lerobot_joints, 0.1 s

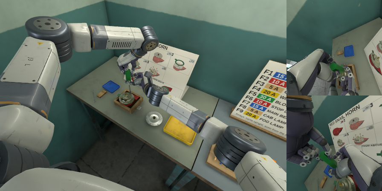R joints 60 -9 -85 56 -3 -13 144, 598 325 165, -4 95 -31, 100 4 0, 23, tips 15 20 124, 15 74 126, 6 44 74, -10 40 66, -22 39 59. L joints 98 37 -109 79 77 -107 142, 596 332 207, 0 0 -100, 21 -98 0, 12, tips 15 -28 124, 16 -64 125, 7 -45 62, -10 -43 56, -22 -42 51. Torso joints 776. Base. Head 24 48. Camera 122 32 646, 61 27 -74, 41 -91 0
{"right_j1.pos": 59.6, "right_j2.pos": -9.4, "right_j3.pos": -84.8, "right_j4.pos": 55.5, "right_j5.pos": -3.2, "right_j6.pos": -13.2, "right_j7.pos": 144.1, "right_grip.pos": 24, "right_thumb_x.pos": 14.9, "right_thumb_y.pos": 20.4, "right_thumb_z.pos": 124.5, "right_index_x.pos": 14.9, "right_index_y.pos": 73.6, "right_index_z.pos": 125.9, "right_middle_x.pos": 6.3, "right_middle_y.pos": 43.5, "right_middle_z.pos": 73.9, "right_ring_x.pos": -9.6, "right_ring_y.pos": 39.8, "right_ring_z.pos": 66.2, "right_little_x.pos": -21.6, "right_little_y.pos": 38.7, "right_little_z.pos": 59.5, "left_j1.pos": 98.2, "left_j2.pos": 36.7, "left_j3.pos": -109.4, "left_j4.pos": 79.1, "left_j5.pos": 76.8, "left_j6.pos": -106.7, "left_j7.pos": 141.8, "left_grip.pos": 12, "left_thumb_x.pos": 15.2, "left_thumb_y.pos": -27.9, "left_thumb_z.pos": 124.1, "left_index_x.pos": 15.7, "left_index_y.pos": -63.6, "left_index_z.pos": 125.3, "left_middle_x.pos": 6.7, "left_middle_y.pos": -45.3, "left_middle_z.pos": 62.3, "left_ring_x.pos": -10.2, "left_ring_y.pos": -42.8, "left_ring_z.pos": 56.1, "left_little_x.pos": -21.9, "left_little_y.pos": -41.7, "left_little_z.pos": 51.3, "t1.pos": 775.8, "forward.pos": 0.0, "left.pos": 0.0, "turn_left.pos": 0.0, "pan.pos": 24.1, "tilt.pos": 48.0}

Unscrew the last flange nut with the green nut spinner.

{"right_j1.pos": 59.6, "right_j2.pos": -9.6, "right_j3.pos": -84.8, "right_j4.pos": 55.3, "right_j5.pos": -3.3, "right_j6.pos": -13.1, "right_j7.pos": 144.1, "right_grip.pos": 24, "right_thumb_x.pos": 14.8, "right_thumb_y.pos": 20.2, "right_thumb_z.pos": 124.5, "right_index_x.pos": 15.0, "right_index_y.pos": 74.2, "right_index_z.pos": 125.9, "right_middle_x.pos": 6.2, "right_middle_y.pos": 43.9, "right_middle_z.pos": 73.8, "right_ring_x.pos": -9.6, "right_ring_y.pos": 39.8, "right_ring_z.pos": 66.2, "right_little_x.pos": -21.4, "right_little_y.pos": 38.7, "right_little_z.pos": 59.6, "left_j1.pos": 99.7, "left_j2.pos": 31.6, "left_j3.pos": -114.9, "left_j4.pos": 68.3, "left_j5.pos": 89.5, "left_j6.pos": -108.5, "left_j7.pos": 154.0, "left_grip.pos": 0, "left_thumb_x.pos": 17.2, "left_thumb_y.pos": -41.7, "left_thumb_z.pos": 120.2, "left_index_x.pos": 17.5, "left_index_y.pos": -50.2, "left_index_z.pos": 121.3, "left_middle_x.pos": 6.7, "left_middle_y.pos": -45.3, "left_middle_z.pos": 62.2, "left_ring_x.pos": -10.5, "left_ring_y.pos": -42.4, "left_ring_z.pos": 55.7, "left_little_x.pos": -21.5, "left_little_y.pos": -41.6, "left_little_z.pos": 51.2, "t1.pos": 776.1, "forward.pos": 0.0, "left.pos": 0.0, "turn_left.pos": 0.0, "pan.pos": 23.9, "tilt.pos": 48.0}
